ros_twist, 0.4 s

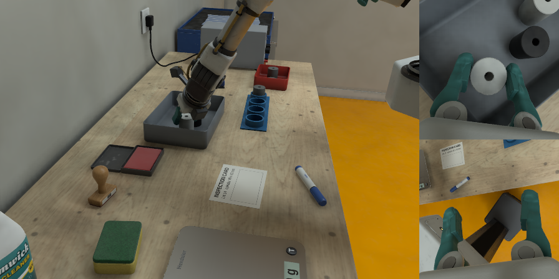R 351 -1 364, 19 54 -82, 73 -63 -25, 72. L 563 381 57, 59 -7 -81, -11 -99 0, 38. Camera -224 880 484, 71 -52 -47, -58 -82 4

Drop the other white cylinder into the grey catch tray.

right_twist: {linear: {x: 0.000, y: -0.001, z: 0.000}, angular: {x: 0.00, y: 0.00, z: 0.00}}
right_gripper: {position: 0.072}
left_twist: {linear: {x: -0.002, y: 0.000, z: -0.027}, angular: {x: 0.00, y: 0.00, z: 0.00}}
left_gripper: {position: 0.052}
